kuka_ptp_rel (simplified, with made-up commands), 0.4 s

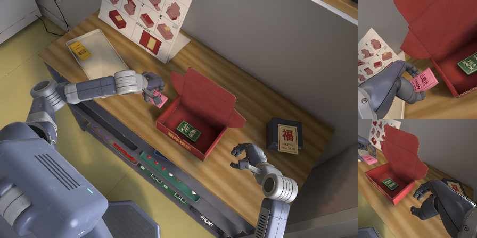R joints 62 70 -71 94 90 -70 11, 509 -193 967, -17 39 -90, 93 38 -1, 24, tips 15 27 124, 24 67 125, 7 67 125, -10 40 66, -22 39 60. L joints 48 63 -72 106 38 -89 47, 525 195 927, 0 0 -100, -100 -7 0, 46, tips 15 -17 124, 23 -78 125, 6 -77 125, -10 -43 56, -22 -42 51. Torso joints 532. Base. Camera 104 -196 1889, 38 23 -89, 65 -76 8

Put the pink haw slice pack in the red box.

R: PTP_REL {A1 0.04, A2 0.00, A3 0.01, A4 0.06, A5 0.00, A6 -0.01, A7 0.03}
L: PTP_REL {A1 -18.04, A2 2.46, A3 -0.07, A4 -5.22, A5 -4.19, A6 -4.80, A7 12.15}
L: GRIP(31.1)
